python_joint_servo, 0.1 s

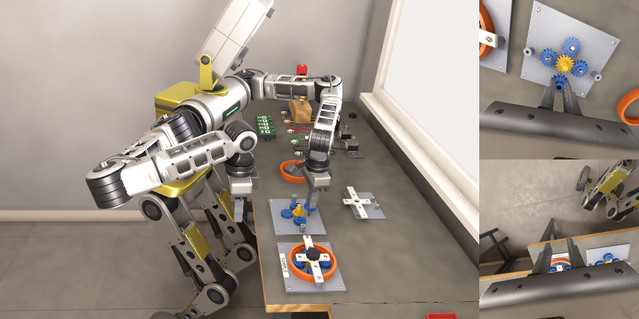R joints 121 83 -100 132 -73 103 19, 290 -310 161, 0 0 -100, -53 84 0, 30. L joints 98 7 -100 90 -82 81 -62, 409 -40 60, 1 0 -100, -59 81 -1, 16. Torso joints 321. Base. Camera 618 -1016 773, -36 78 -51, 90 44 4
right.servo_j([2.111, 1.448, -1.742, 2.311, -1.270, 1.795, 0.326])
right.gripper.move(0.030)
left.servo_j([1.710, 0.122, -1.750, 1.568, -1.436, 1.407, -1.090])
left.gripper.move(0.016)
torso.move(0.321)
base.move(0.000, 0.000, 0.000)

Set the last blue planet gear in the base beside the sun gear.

right.servo_j([2.110, 1.447, -1.743, 2.310, -1.271, 1.795, 0.326])
left.servo_j([1.699, 0.121, -1.758, 1.566, -1.446, 1.398, -1.090])
left.gripper.move(0.000)
